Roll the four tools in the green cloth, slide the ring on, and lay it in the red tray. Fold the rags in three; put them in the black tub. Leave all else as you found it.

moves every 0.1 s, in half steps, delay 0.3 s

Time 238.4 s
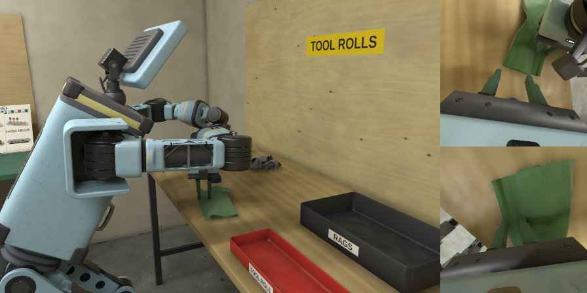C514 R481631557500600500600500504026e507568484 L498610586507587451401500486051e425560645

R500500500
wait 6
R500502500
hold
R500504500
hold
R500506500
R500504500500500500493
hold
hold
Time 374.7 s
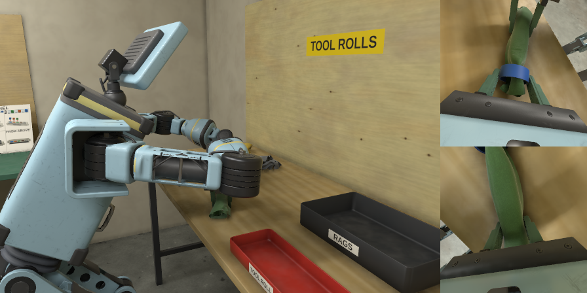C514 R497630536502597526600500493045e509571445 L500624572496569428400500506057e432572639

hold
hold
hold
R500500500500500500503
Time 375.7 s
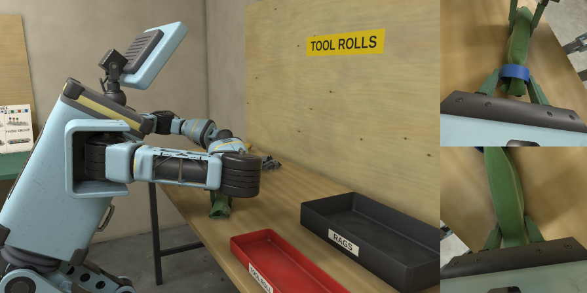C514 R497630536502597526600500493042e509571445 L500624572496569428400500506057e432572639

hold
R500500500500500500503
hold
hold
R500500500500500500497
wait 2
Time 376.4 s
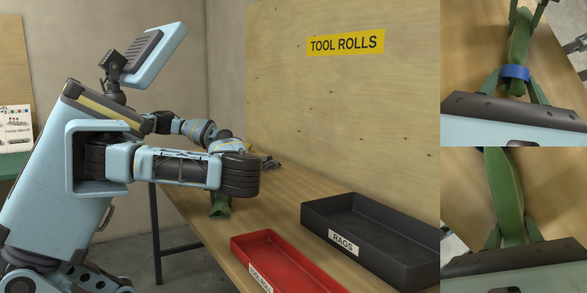C514 R497630536502597526600500493045e509571445 L500624572496569428400500506057e432572639

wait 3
R500500500500500500503
hold
hold
R500500500500500500497
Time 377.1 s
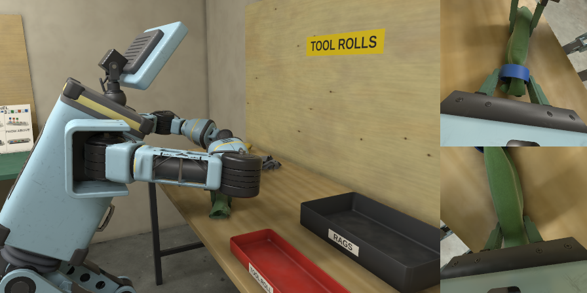C514 R497630536502597526600500493044e509571445 L500624572496569428400500506057e432572639

hold
hold
hold
hold
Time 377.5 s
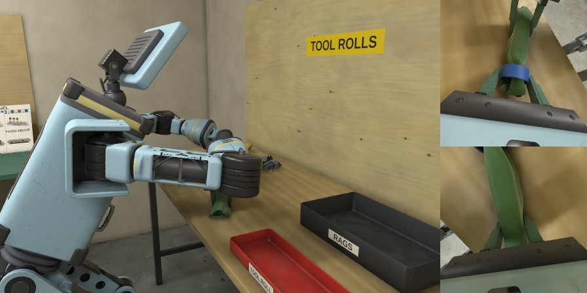C514 R497630536502597526600500493042e509571445 L500624572496569428400500506057e432572639

hold
R500500500500500500503
hold
R500500500500500500497
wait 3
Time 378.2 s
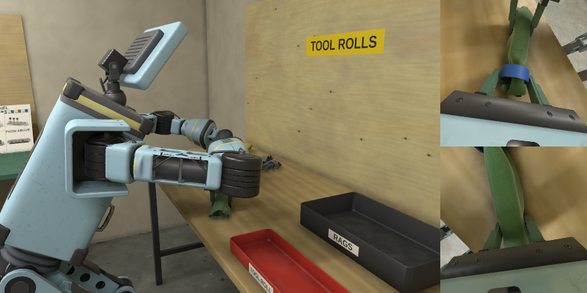C514 R497630536502597526600500493042e509571445 L500624572496569428400500506057e432572639

hold
hold
R500500500500500500503
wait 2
R500500500500500500497
hold
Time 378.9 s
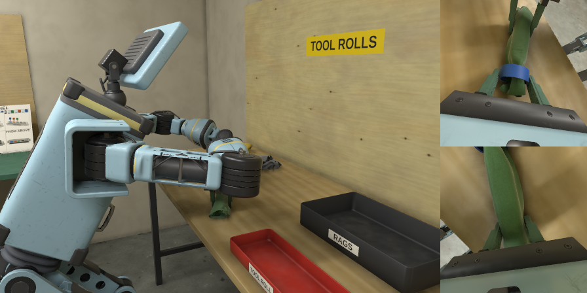C514 R497630536502597526600500493045e509571445 L500624572496569428400500506057e432572639

R500500500500500500497
hold
hold
hold
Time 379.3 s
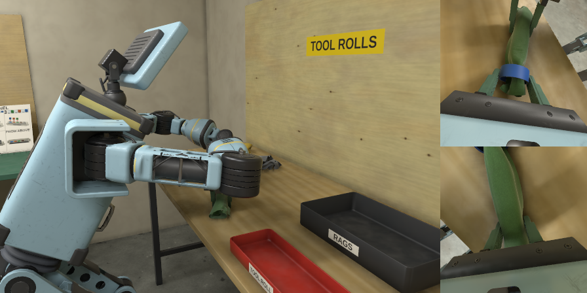C514 R497630536502597526600500493040e509571445 L500624572496569428400500506057e432572639

R500500500500500500497
R500500500500500500496
R500500500500500500490
hold
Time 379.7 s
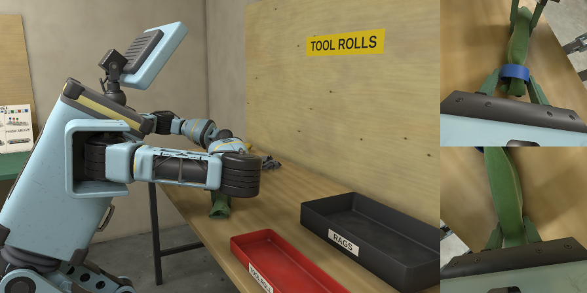C514 R497630536502597526600500493038e509571445 L500624572496569428400500506057e432572639

R502500500500500500506
hold
hold
hold
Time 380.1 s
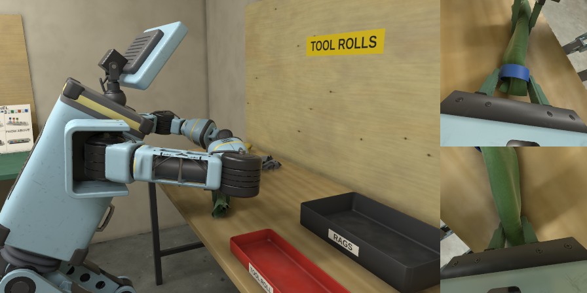C514 R497630536502597526600500493037e509571445 L500624572496569428400500506057e432572639

hold
hold
hold
L500500498
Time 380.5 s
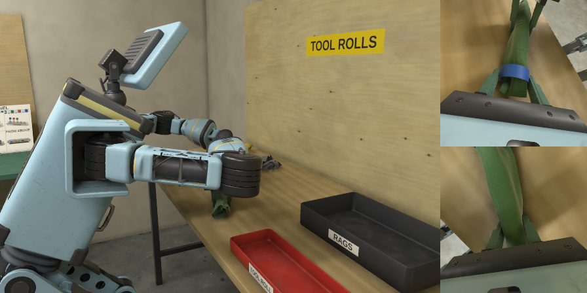C514 R497630536502597526600500493038e509571445 L500624572496569428400500506057e432572639

L501500496
L499500494
L499500494
L500500492
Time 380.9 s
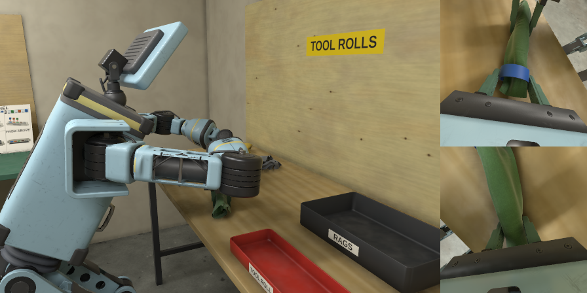C514 R497630536502597526600500493038e509571445 L500624571496569428400500506057e432572638

L498500489
L499500487
L500500488
L500500490
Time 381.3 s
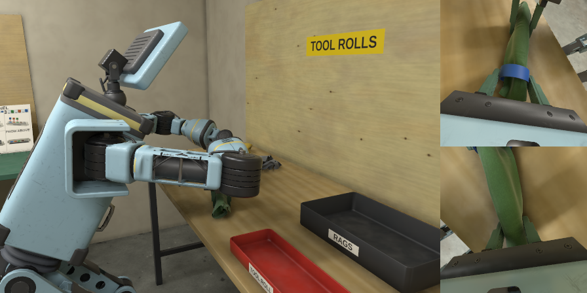C514 R497630536502597526600500493038e509571445 L500624569495569428400500506057e433572638

L498500489
L499500487
L499500487
L500500488
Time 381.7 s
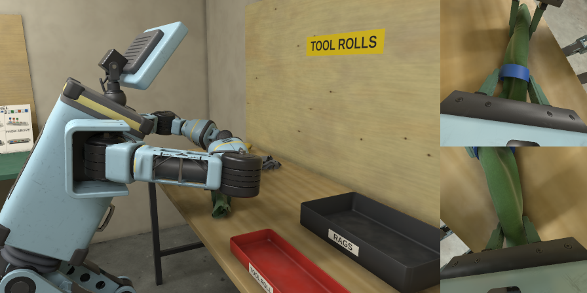C514 R497630536502597526600500493038e509571446 L500624567496569428400500506057e433573638

L500500488
L499498487
L499498487
L500500488
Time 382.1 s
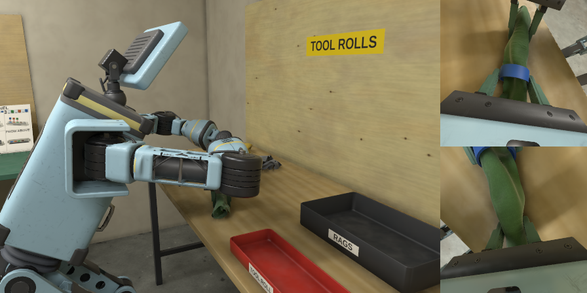C514 R497630536502597526600500493038e509571445 L500624565495569428400500506057e434573637

L500500490
L500500492
L499500494
L499500496
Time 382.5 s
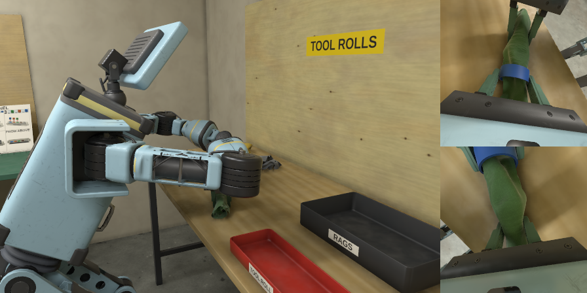C514 R497630536502597526600500493038e509571445 L499624562495569428400500506057e435573636

hold
L500500498
hold
hold
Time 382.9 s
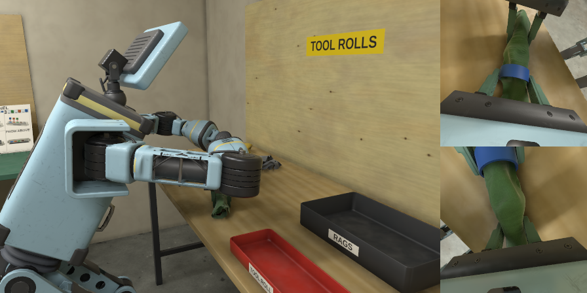C514 R497630536502597526600500493038e509571445 L499624561495569428400500506057e435573636

hold
L500500500499500494500
L502500500500500488500
L502500498499500484500e487496512
L502498498498500481500
L500498498497500483500
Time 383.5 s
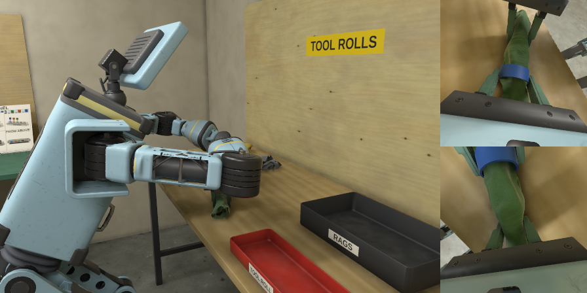C514 R497630536502597526600500493038e509571445 L500624561500570428400506506057e434573637

L498500500499500487500
L498500498
hold
L499500496500500502500
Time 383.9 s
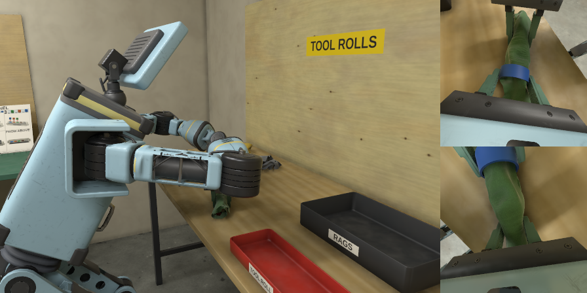C514 R497630536502597526600500493038e509571445 L500624561507568427402516506057e431573639

L499500494501500506500
L500500492500500510500
L500502492500500510500
L500502490501500513500
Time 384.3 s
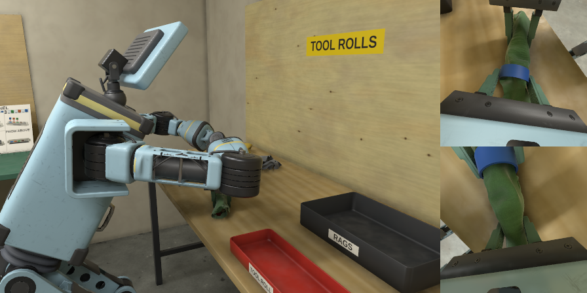C514 R497630536502597526600500493038e509571445 L499624560506569428401515506057e431573639

L500500490501500515500
L500500490501500515500
L500500492501500516500
L498500491500500518500
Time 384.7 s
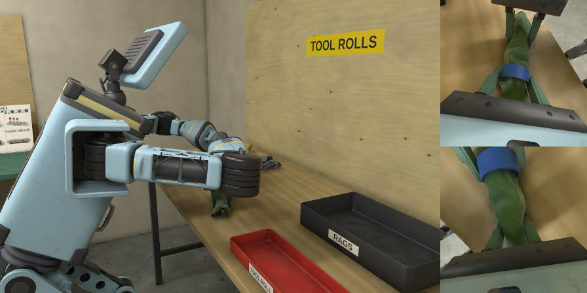C514 R497630536502597526600500493038e509570445 L499624558499569428400505507057e435573636

L498500489500500518500
L500502492500500518500e521494480
Re500496498 L499502494500500518500
L497500495502500519500
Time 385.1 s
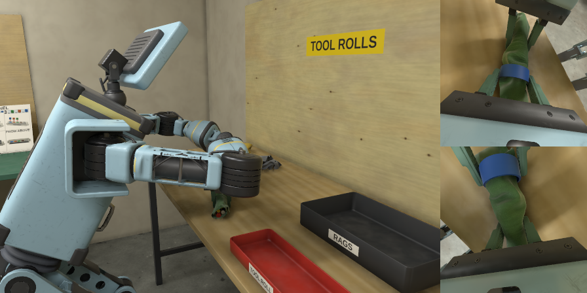C514 R497630536502597526600500493038e509570445 L499624557490569429401492507057e438573632

L497498495502500519500
L498500498501500513500
hold
hold
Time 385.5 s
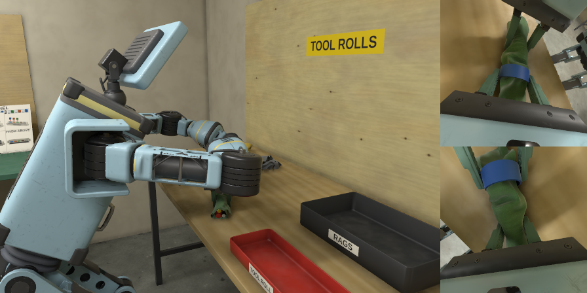C514 R497630536502597526600500493038e509570446 L499624555480568429403478506057e442572628

L500500500498500500490
L500500500499500494500
L502502500499500487500
L502502500499500485500
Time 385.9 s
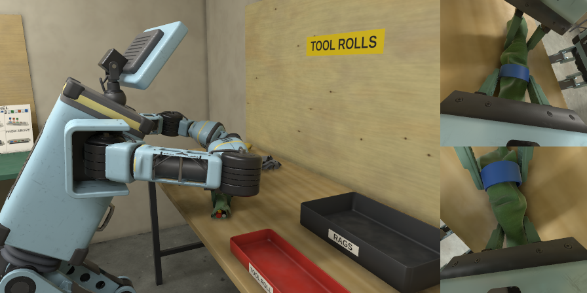C514 R497630536502597526600500493038e509570446 L499624555479567429403476506057e443572627

L500504502500500488510
hold
L502500500498500498504
hold
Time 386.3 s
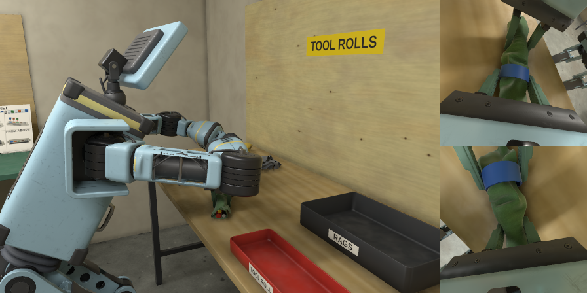C514 R497630536502597526600500493038e509570446 L499625556485569429401485507061e440572630

L500500500500500500505
hold
hold
hold
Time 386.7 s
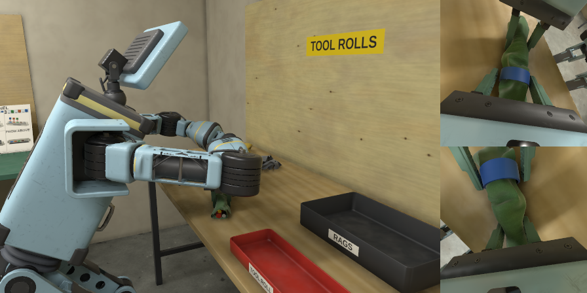C514 R497630536502597526600500493038e509570446 L499625556486569429401486507065e440572630

R500500500500500500511 L500500502500500500503
L499496506500500498500
R500500500500500500518 L500490510503500496500
R500498500 L501484516503500495500
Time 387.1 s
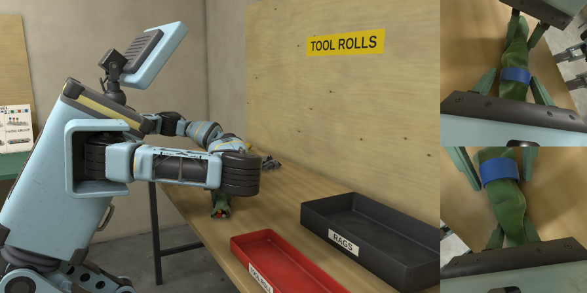C514 R497630536502597526600500493042e509570446 L499625556486569429401486507075e440572630

R500494500500500500506 L502480521504500493505
R499488504 L501482523506500493500
R501480506500500500506 L501488525506500493500
R502470511498500500500 L499496522508502493500
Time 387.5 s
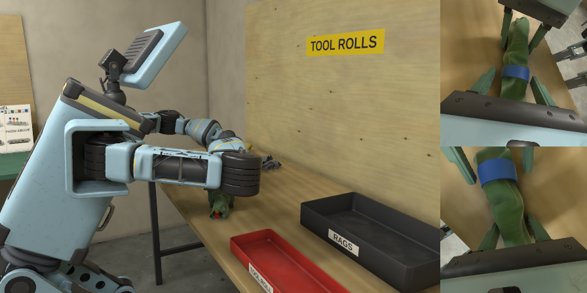C514 R497630536502597526600500493066e509570446 L499622559489571430401490506080e438570633

R503464517498500500506 L499500522507502495503e492484509
R502464521498500502500 L499504524507500495500
R502470521 L499506524507500495500
R501478525498500500500 L501506525509500496500
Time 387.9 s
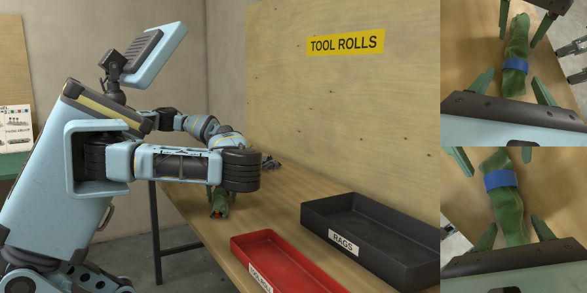C514 R498624538502597525600500493078e510567448 L499620564491575434400495507083e436567635

R502484531496500499500e503482533 L501506523509500496504
R502488537 L499506522507500495500
R502490537498500500500 L500504518507500495500
R502494531496500501500 L499506514507500497500
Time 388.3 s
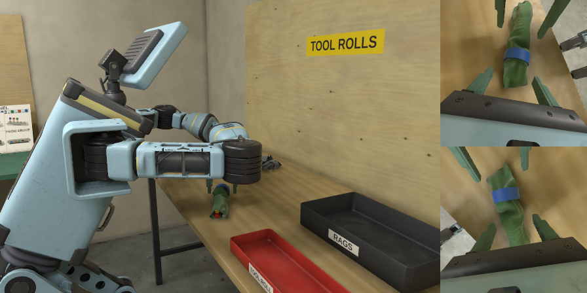C514 R498618543502597523600500493078e511564455 L499621569494579439400498506087e435565637

R502494521 L500502508505500497500
R502498511
hold
hold
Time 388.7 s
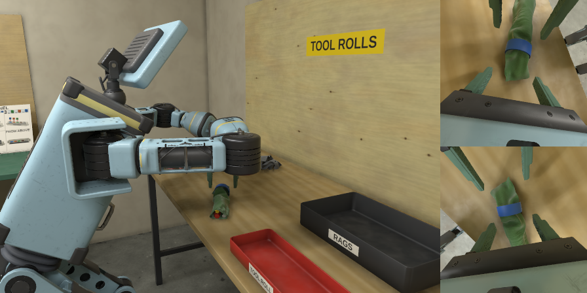C514 R498617550501598521600500493078e511562462 L499622572496582442400500506087e433564638

hold
R499502504 L498504500
R498504510 L496508497502500500497
R497506514 L495512497
R495508515 L493514496
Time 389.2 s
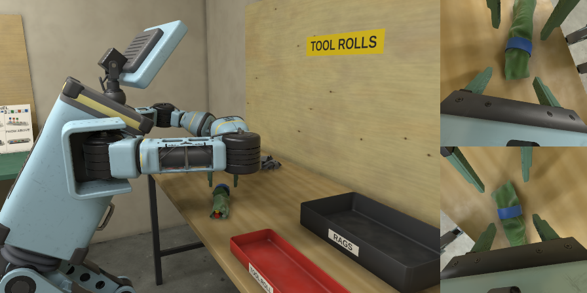C514 R499617551501598521600500493078e511562463 L499623572497582442400500506087e433564638

R495510515 L493518496
R497510514500500500497 L493518494
R500514508 L495514497
R499520506 L496510499500500500494
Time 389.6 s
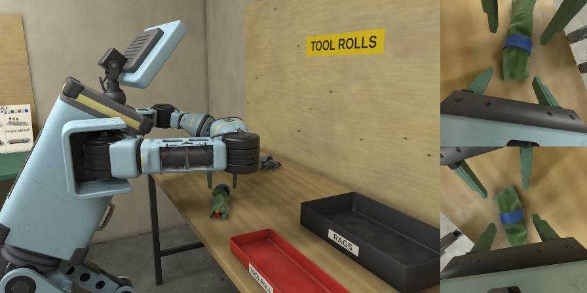C514 R498618554501598521600500493078e511563466 L497626572496582443400500506084e433565638

R499524504 L498506500
R499526504 L500504500498500500494
R500526502
R500520502500500500494 L500500500500500500494
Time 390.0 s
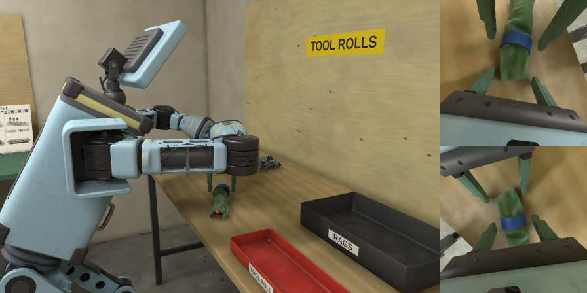C514 R498622555501598521600500493075e510566468 L497628571496582443400500506078e433566638

R502512502 L502500498
R500508500 L502500498500500500494
R500504500500500500494
L502500500500500500494
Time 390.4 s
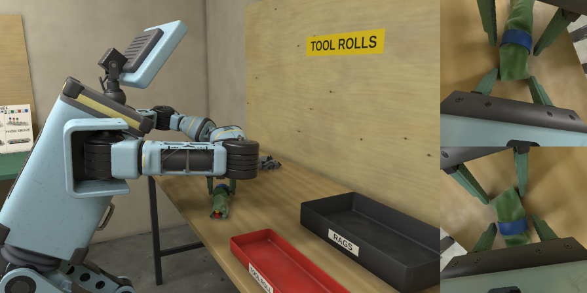C514 R498627556501598521600500493069e510568469 L497628571497582443400500506066e433567638

R500498500500500500494e502492500
L504500499500500500494e505494497
R500500500500500500494
L504498501500500500494
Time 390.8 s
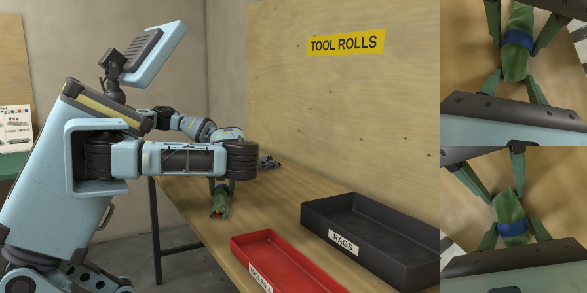C514 R498627556501598521600500493058e510568469 L497629571497582443400500506054e433567638

R500502500500500500494 L500502500
L500500500500500500494
hold
L500500500500500500494
